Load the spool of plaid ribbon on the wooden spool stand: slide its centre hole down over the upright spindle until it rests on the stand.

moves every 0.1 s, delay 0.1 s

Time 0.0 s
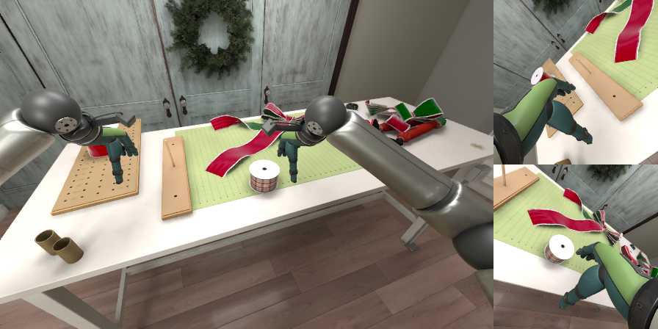C538 R529589362500600501485499599096t515488623i521606624m504606625r487607622l472604602e597574292 L419583355500600501515501401096t515512623i521394624m504394625r487393622l472396602e367573276

hold
Lt500501499i500498499
Lt500508497i500491496m500495498r500498499
Lt499515492i500484491m500490494r500492495l499495497
Lt501520487i500478485m500481487r500485490l499489492
Lt502518486m500481486r500482488l498482484
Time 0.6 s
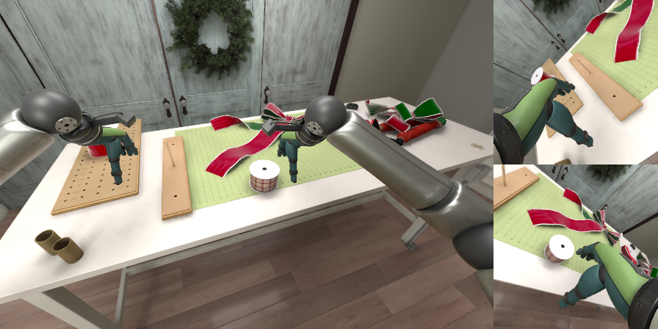C538 R529589362500600501485499599096t515488623i521606624m504606625r487607622l472604602e597574291 L419583355500600501515501401096t515519620i521389622m504390623r487391620l472395602e367573276

Lt500511490i500489489r500488491l499486487
Lt499506494m500493494r500492494
Lr500494495l499496495
Lt500500499l499497496
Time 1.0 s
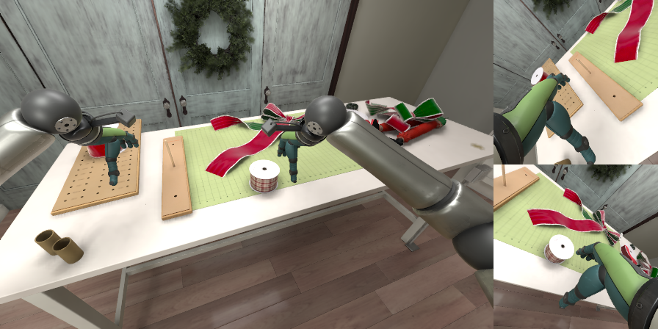C538 R529589362500600501485499599096t515488623i521606624m504606625r487607622l472604602e597574291 L419583355500600501515501401096t515536607i521371608m504371609r487374608l470378587e367573276

R504500498 L503500501
R510500494 L508500503500499499500
R522500487 L517501507501498498500
R535500480 L527501510501497498500
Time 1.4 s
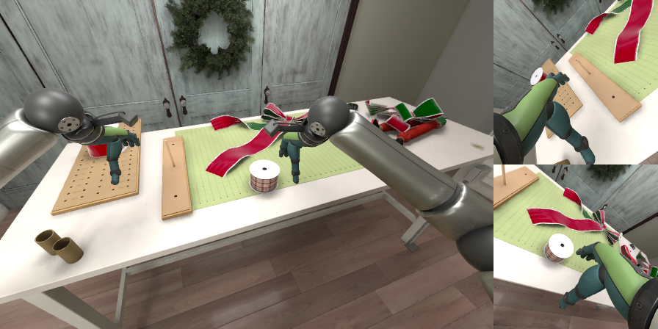C538 R531589361500600501485499599096t515488623i521606624m504606625r487607622l472604602e599575290 L420583356501600501516501401096t515536606i521370607m504370608r487369605l470377586e368574278

R544500476 L538500514501496497500
R545500475 L544500517501495496500
R540500477 L546501518502495495500
R532500482 L547501517502495495500
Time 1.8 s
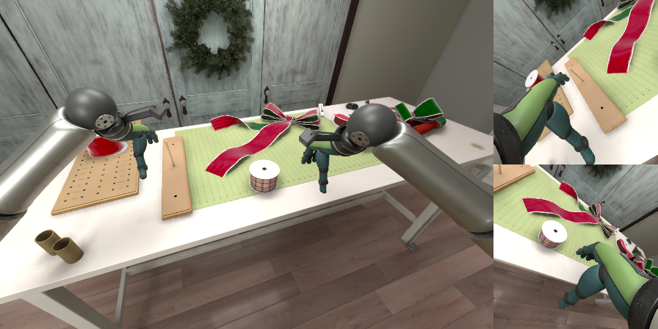C538 R548589352500600501485499599096t515488623i521606624m504606625r487607622l472604602e614577279 L435583361506600502522501402096t515536606i521370607m504370608r487369605l470376585e380582292

R523500487 L547501518502495496500
R514500492 L547502518502495496500
R507500496 L546502517502495495500
Re503496497 L545501517502495495500
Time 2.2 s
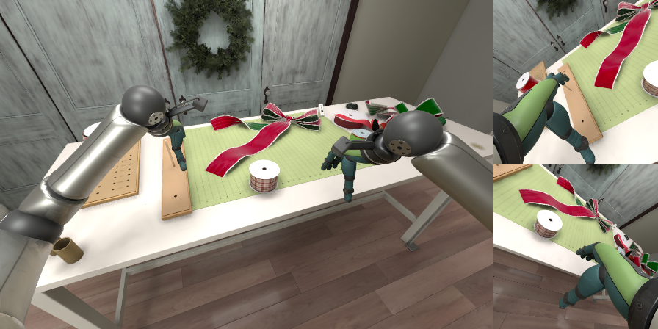C538 R558591350500600501485499599096t515488623i521606624m504606625r487607622l472604602e621580275 L456586374512599506529502404096t515536606i521370607m504370608r487369605l470376585e397589311

R501500500 L547501518502495495500
L547501518502495495500
L546501517502495495500e538497516
L546501517502495495500
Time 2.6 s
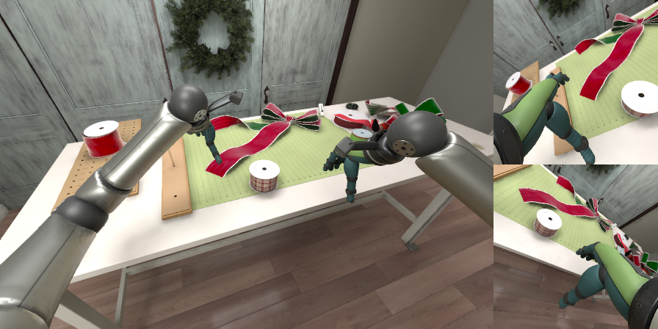C538 R559589345500600501485499599096t515488623i521606624m504606625r487607622l472604602e622577270 L474584376518598509536502407096t515536606i521370607m504370608r487369605l470376585e415588316

L546503518502495496500
L546505517502495496500
L545510517502495495500
L543517516502495495500
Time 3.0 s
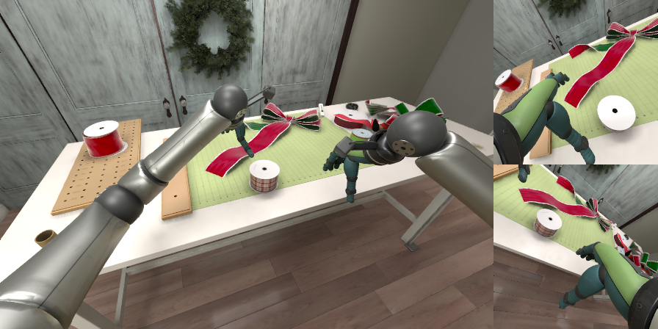C538 R559589345500600501485499599096t515488623i521606624m504606625r487607622l472604602e622577270 L497585385524596513544502410096t515536606i521370607m504370608r487369605l470376585e433586321

L537526514502495495500
L531534511502495495500e520512496
L521537507502496496500
L511533504501497497500
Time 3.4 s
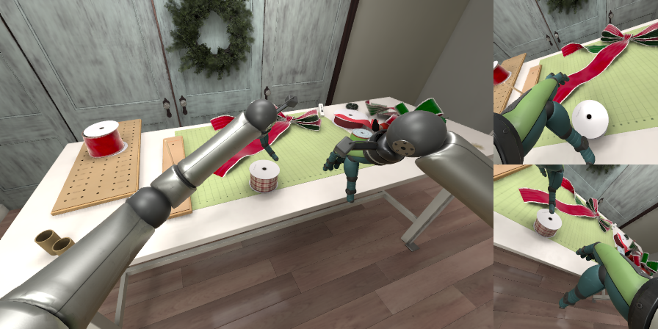C538 R559591350500600501485499599096t515488623i521606624m504606625r487607622l472604602e622579275 L514598397530594518551500414096t515536606i521370607m504370608r487369605l470376585e446592326

L505526501
L501516501
L500509500
hold
